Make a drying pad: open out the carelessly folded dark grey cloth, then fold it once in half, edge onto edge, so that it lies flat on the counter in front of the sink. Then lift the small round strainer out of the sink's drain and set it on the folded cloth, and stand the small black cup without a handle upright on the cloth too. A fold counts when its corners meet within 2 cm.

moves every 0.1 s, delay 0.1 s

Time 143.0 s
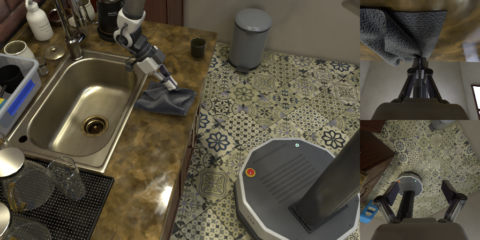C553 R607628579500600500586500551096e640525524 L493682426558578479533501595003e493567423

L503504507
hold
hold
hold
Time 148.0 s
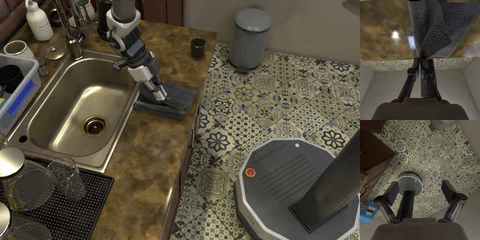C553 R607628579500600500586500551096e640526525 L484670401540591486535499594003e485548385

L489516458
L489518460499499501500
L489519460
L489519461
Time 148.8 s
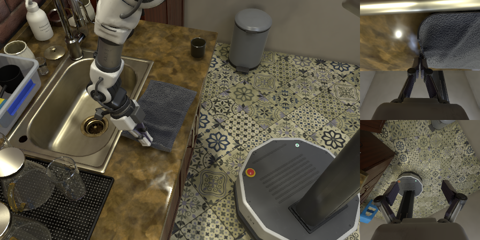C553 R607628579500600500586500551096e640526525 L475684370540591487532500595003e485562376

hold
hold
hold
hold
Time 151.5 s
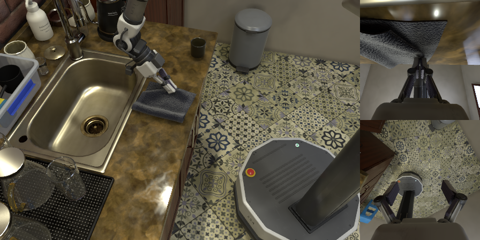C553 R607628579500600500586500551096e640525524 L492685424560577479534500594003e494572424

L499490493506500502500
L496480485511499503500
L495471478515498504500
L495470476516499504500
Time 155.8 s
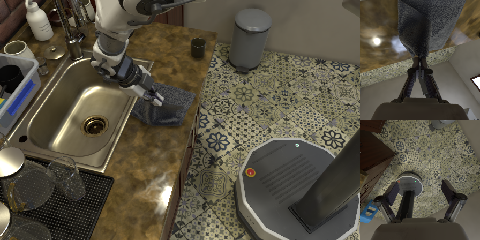C553 R607628579500600500586500551096e640526525 L482667394547587512532470590003e489553356

L492511472484501502500
L491516470487501503500
L491519469490500504500
L491521468492499504500
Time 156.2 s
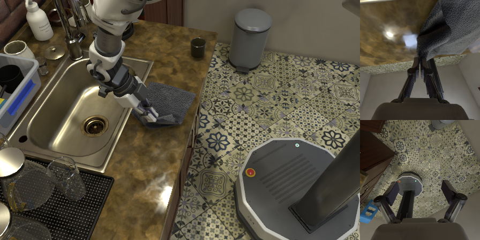C553 R607628579500600500586500551096e640526525 L479673383545589495533488594003e486554366

L491522469493499504500
L492520473494500503500
L494515479495500503500
L497508488
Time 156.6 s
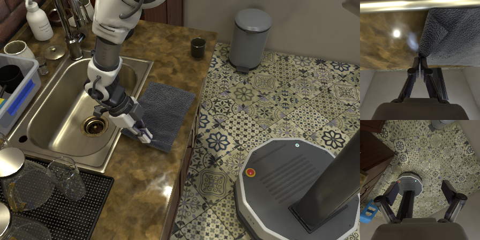C553 R607628579500600500586500551096e640526525 L475682371542590488532498595003e485560373

L500502495
hold
hold
L502498499
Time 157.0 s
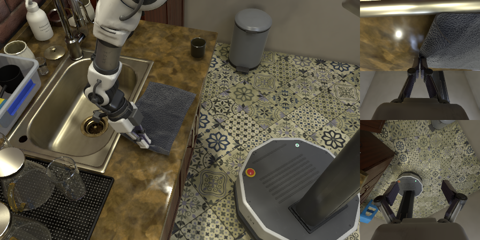C553 R607628579500600500586500551096e640526525 L474683369540591487532500595003e485562375

hold
hold
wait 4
L501497500500500500527
L501495499
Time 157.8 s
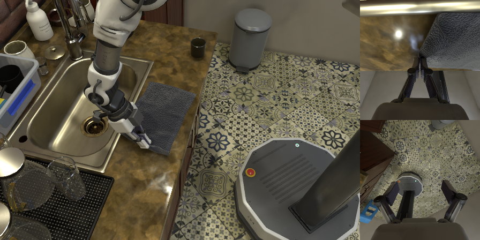C553 R607628579500600500586500551096e640526525 L474683369540591487532500595005e485562374

L500490496499500499500
L499486493499500498500
L499485492499500497500
L499487492499500497500
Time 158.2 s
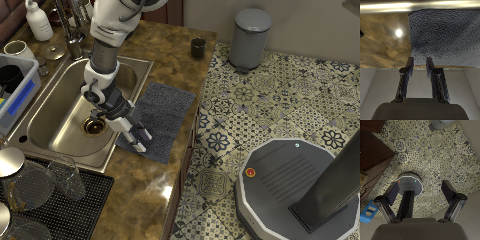C553 R607628579500600500586500551096e640526525 L473680368542590486532500595030e485560371

L500491495499500498500
hold
hold
hold
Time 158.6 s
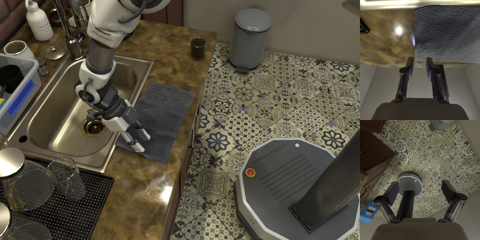C553 R607628579500600500586500551096e640526525 L473677366544588485532500595030e486559369

hold
hold
L502498500
L501498501
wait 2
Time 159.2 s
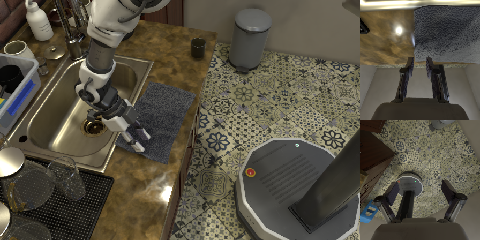C553 R607628579500600500586500551096e640526525 L472677366544588485532500595030e486559369

hold
L500508497500501500500
L497518495500503500500
L497523496
L499519499500501500489
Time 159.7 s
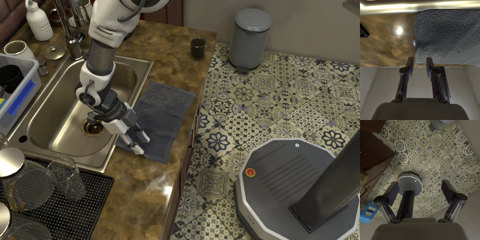C553 R607628579500600500586500551096e640526525 L472681365544588484534500594030e485563375

L502511501
L503503504500500501471
L504500506
L504500507
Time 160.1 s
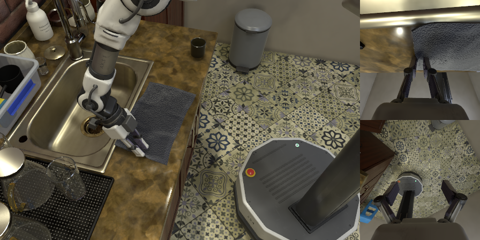C553 R607628579500600500586500551096e640526525 L472686366545588484535500594007e485569381

L503500505
hold
L502499501
hold
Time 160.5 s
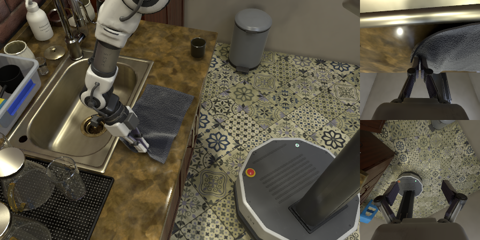C553 R607628579500600500586500551096e640526525 L472686368544588484535500594003e485569382

hold
hold
hold
L502499500500500500500
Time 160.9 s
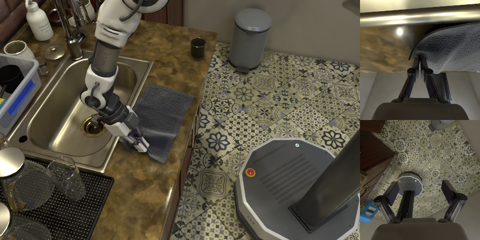C553 R607628579500600500586500551096e640526525 L472686368544588484535500594003e485568382

L503495503
L506485512500500498500
L509472521499500497500
L512461531498500495500
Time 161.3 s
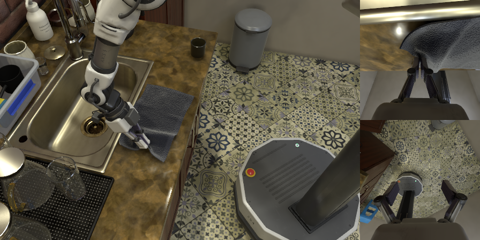C553 R607628579500600500586500551096e640526525 L473683371545588484535500594003e485566381

L515460537497499494500
L518467544497499493500
L518476546497499493500
L516486541498499493500
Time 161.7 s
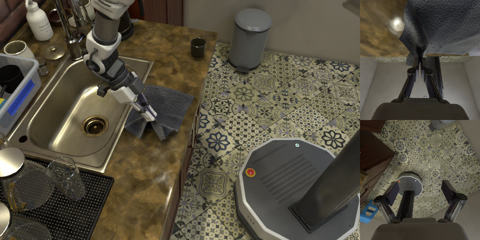C553 R607628579500600500586500551096e640526525 L479670387552584481534500594003e484555381

L513493531499500495500
L508497515500500497500
L504498504
hold
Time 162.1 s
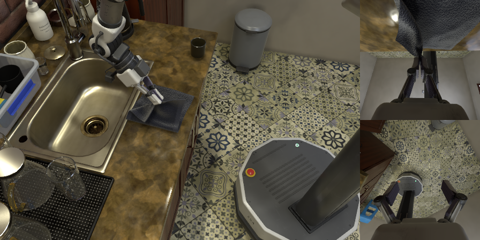C553 R607628579500600500586500551096e640526525 L482667397557580479534500594003e485553393

hold
hold
hold
hold
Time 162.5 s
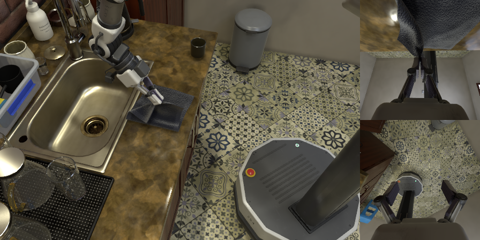C553 R607628579500600500586500551096e640526525 L482667397557580480534500594003e485553392

hold
hold
hold
hold
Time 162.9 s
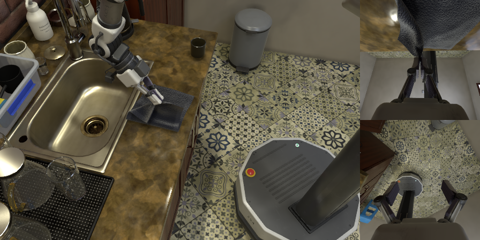C553 R607628579500600500586500551096e640526525 L482667397557580480534500594003e485553393

hold
hold
hold
hold
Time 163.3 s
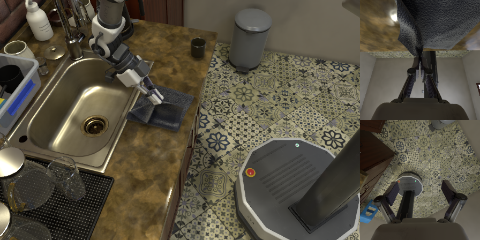C553 R607628579500600500586500551096e640526525 L482667397557580480534500594003e485553393

hold
hold
hold
hold
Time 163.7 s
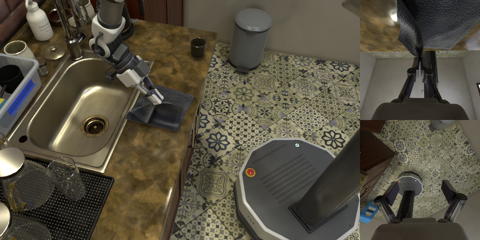C553 R607628579500600500586500551096e640526525 L482667397557580480534500594003e485553393

hold
L505506509500500501500
L508515520500500502500
L511522530501501503500
L513524535501501504500
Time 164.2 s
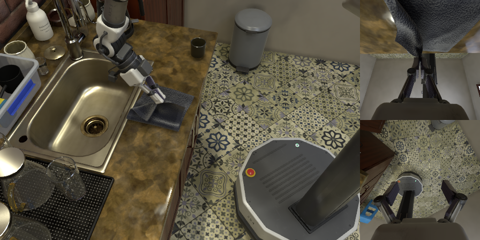C553 R607628579500600500586500551096e640526525 L484671402556580479534500594003e485555398

L514524536502500504500
L514522535
L512519531502499502500
L510515525501500502500
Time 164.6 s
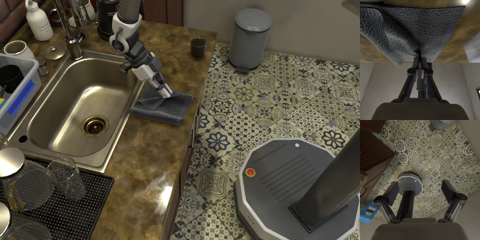C553 R607628579500600500586500551096e640526525 L489681417553583480535500594003e489563414

L506509515501500502500
hold
hold
hold
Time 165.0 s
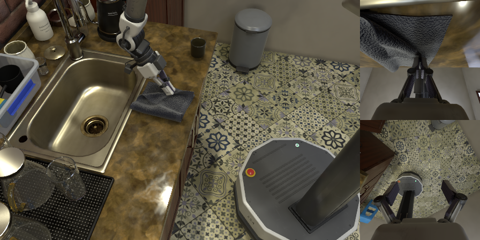C553 R607628579500600500586500551096e640525524 L491685422551584481535500594003e492566421

hold
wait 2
L501499500
hold
hold
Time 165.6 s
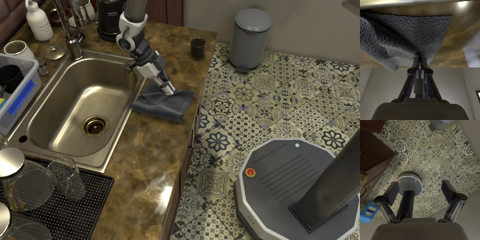C553 R607628579500600500586500551096e640525524 L491685422551584481535500594003e492566421

L501497499500500500527
L501495500500500501500
L503488503502500504500
L505481507503500508500
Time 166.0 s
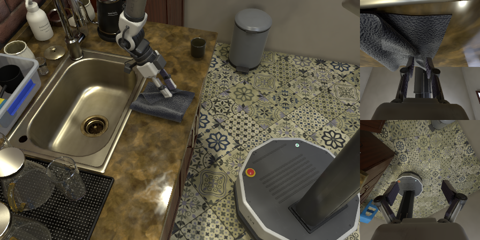C553 R607628579500600500586500551096e640525524 L491684422550584481535500594030e492566421

L506478508503500509500
L506480508503500508500
L504487505502500505500
hold
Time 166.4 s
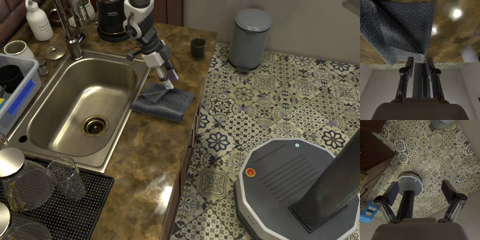C553 R607628579500600500586500551096e640525524 L493676426541590485535500594030e490553418

hold
L501499499
hold
hold
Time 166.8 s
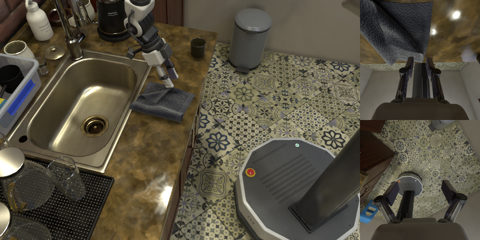C553 R607628579500600500586500551096e640526524 L492676426540590485535500594030e490552417

hold
hold
L500499491503494504491
L498500482505487507482
L498500476507484508500
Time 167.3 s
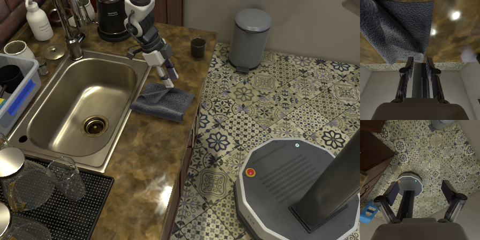C553 R607628579500600500586500551096e640525524 L492676425539591487532499595030e489551415

L498499475508483508490
L498499475508483509500
L498501477507484509495
L498506481505487507500
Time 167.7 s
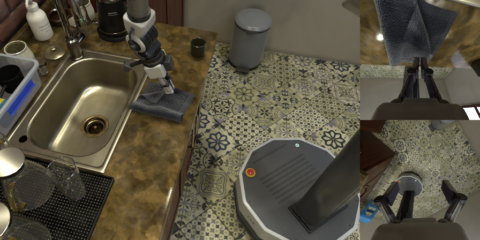C553 R607628579500600500586500551096e640525524 L491676415529596505510492599004e485549392

L497512485504491504500
L495517492502495502500
L493517501
L492510512
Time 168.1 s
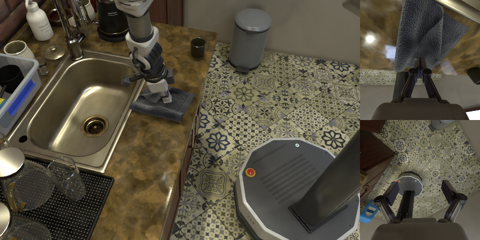C553 R607628579500600500586500551096e640526525 L489682409521597515497486599000e484553383

L491501520500500501500
L490494524
L489491525
L489485525
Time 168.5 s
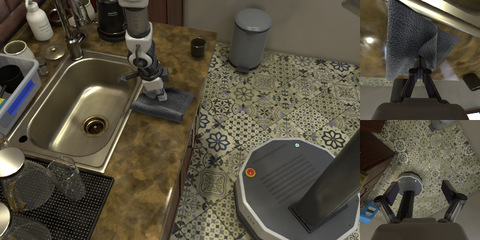C553 R607628579500600500586500551096e640526525 L485684416521597514497486599000e485554395

L489479524
L491474519
L494473515
L498481507
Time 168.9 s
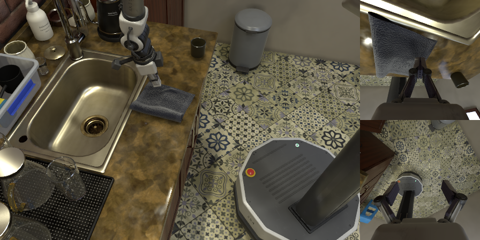C553 R607628579500600500586500551096e640526525 L480677426521597514497486599000e486549399

L500491502
hold
hold
hold
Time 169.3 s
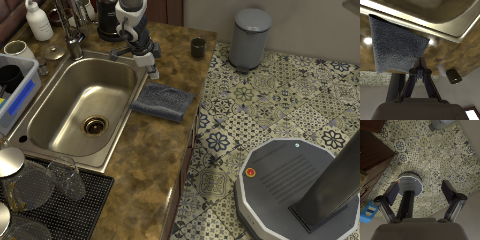C553 R607628579500600500586500551096e640526525 L479673428520597515497486599000e486546398

L488496496499502502510
L473494493498504504509
L459492490497505505500
L451491488497506506503
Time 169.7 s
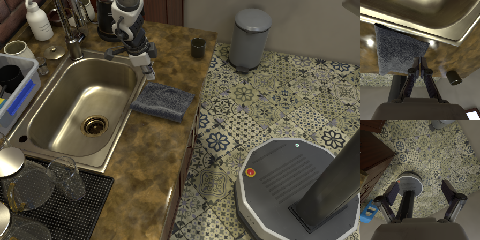C553 R607628579500600500586500551096e640526525 L474672427519597513500487599008e486546397

L449491488497507506500
L448491488497507506506
L448491488496507507500
L447490488496507507504
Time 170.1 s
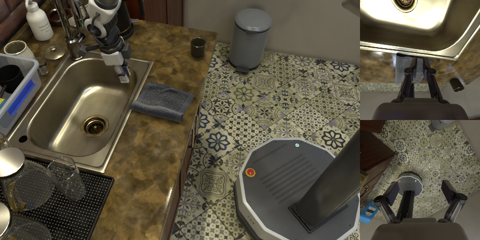C553 R607628579500600500586500551096e640526525 L453669422513599508509491599016e485549397

L448490488496508507500
L449491488497508507500
L456492490497506506500
L464493492498505506500
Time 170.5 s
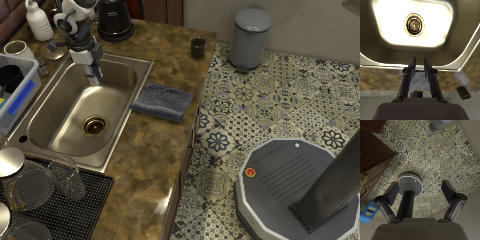C553 R607628579500600500586500551096e640525525 L432666417505600502520497598020e486557401

L480496496
L494498499499501502503
hold
L503498500500500501500
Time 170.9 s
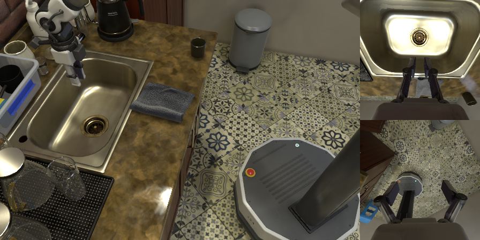C553 R607628579500600500586500551096e640525525 L421664415501600500524500597020e486566403

L503498499
hold
hold
hold
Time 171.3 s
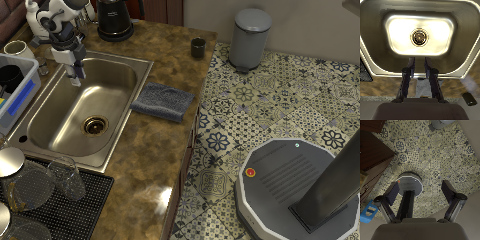C553 R607628579500600500586500551096e640525525 L422664416500600500524500597023e486565403

hold
hold
L504497499
hold
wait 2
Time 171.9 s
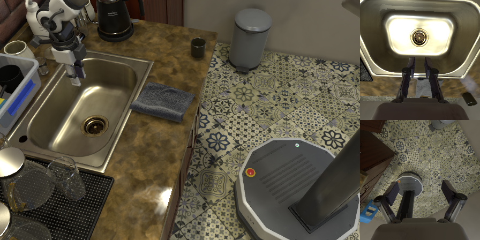C553 R607628579500600500586500551096e640525525 L422664416500600500524500597023e486565402

hold
R501500499 L502499499
R501504499e499510501 L503503499e501511503
R502510499e499516501 L503508500e501516503
R502516500e499521501 L503514500e501521502
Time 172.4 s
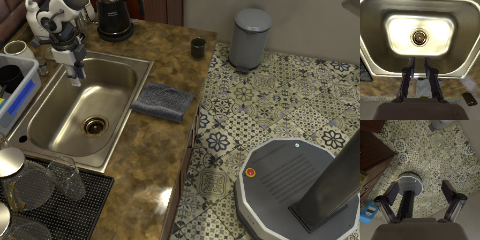C553 R607628579500600500586500551096e640526525 L422665415500600500524500597023e486565402

R502520500e499525501 L502518500e501526503
R501524500e498529502 L502523499e502532503
R502525499e498529502 L502524499e502532503
R501523499e498527501 L502521499e501529503
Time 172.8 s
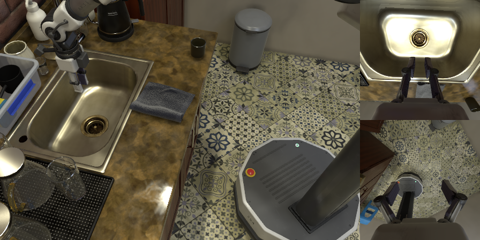C553 R607637579500600500586500551096e640534525 L422673416500600500524500597023e486574403

R502521499e499525501 L502519499e501527502
R502519499e499525501 L503518499e501525502
R502518499e499524501 L503517499e501524502
R502518499e499524501 L502517499e501524502
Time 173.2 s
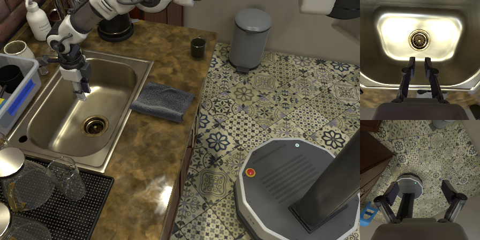C553 R607646579500600500586500551096e640543525 L422682415500600500525500597023e487583403

R501519499e499525501 L502517499e501525502
R501519499e499525501 L502518500e501525502
R501521499e499526501 L502519500e501527502
R502521499e499526501 L502519499e501527502
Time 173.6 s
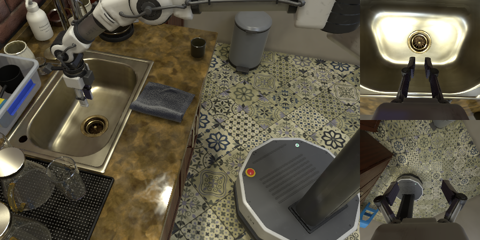C553 R607654579500600500586500551096e640551525 L422690415500600500524500597023e487591403

R502520499e499525501 L503518499e501525502
R502518500e499524501 L503517499e501524502
R502518500e499524501 L502517500e501524502
R501519499e499525501 L502518500e501526502
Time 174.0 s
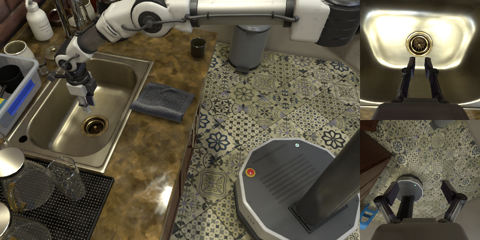C553 R607662579500600500586500551096e640559525 L422698415500600500524500597023e487599403

R501520499e499525501 L502519500e501526502
R501519499e499525501 L502518499e501525502
R502520499e499525501 L502519499e501525502
R502520500e499526501 L502519499e501526502
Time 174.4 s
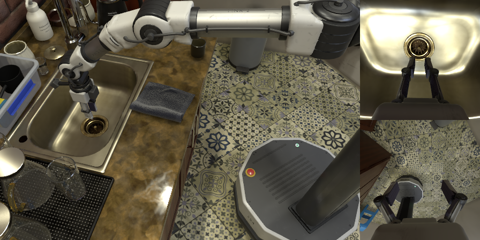C553 R607670579500600500586500551096e640567525 L422707416500600500524500597023e487608403

R501521500e499526501 L503520499e501526502
R501520500e499525501 L502518500e501525502
R501516499e499522500 L502514500e500520501
R502511499e500518499 L502509499e500515500
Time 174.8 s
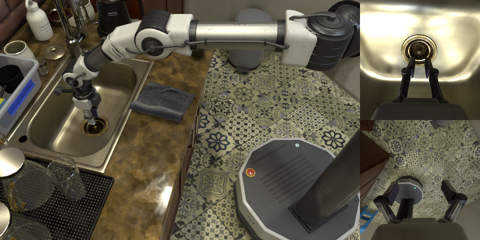C553 R607679579500600500586500551096e640576525 L422715416500600500524500597023e487616403

L502503499
hold
hold
hold
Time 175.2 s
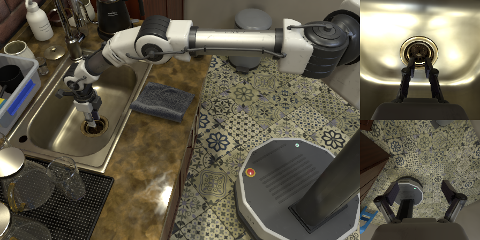C553 R607681579500600500586500551096e640579525 L422718416500600500524500597023e486618402

hold
L502499499
R501500499 L502503498
L500511497
L498519497
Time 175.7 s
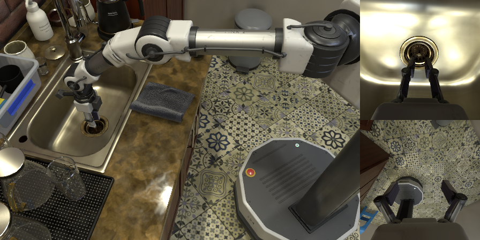C553 R607681579500600500586500551096e640579525 L422718415500600500524500597023e486619403

L499522498
L501518499
L503509500
L503501499500500501477
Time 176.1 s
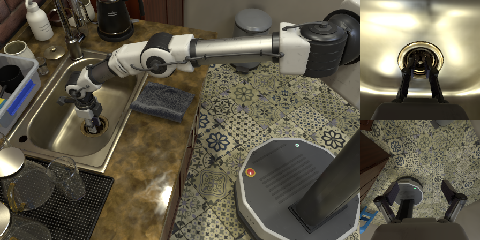C553 R607682579500600500586500551096e640579525 L421727415500600500524500597023e489633404

L503496499
L503495499
hold
hold
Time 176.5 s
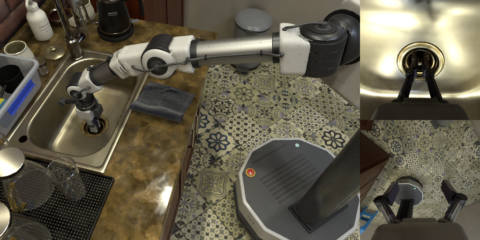C553 R607682579500600500586500551096e640579525 L421727415500600500525500597010e489632404

hold
R501498500 L502496499
R501495500e499500501 L502493499e501502500
R501488499e499493501 L503487499e502496500
R502482499e499486501 L503480500e502488501
